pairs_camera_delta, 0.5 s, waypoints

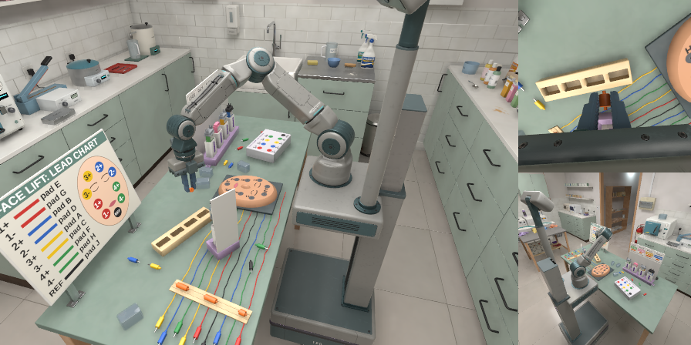R -241 50 1083, 1 85 53, 76 -35 55, 15. Base. Camera 831, -1 -81 -58

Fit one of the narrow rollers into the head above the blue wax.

position x=+33 y=-134 z=+129 rotation rx=+7.7 ry=+9.1 rz=+12.8 grip=-2 | base forward=+0 left=+0 turn_left=+0.0
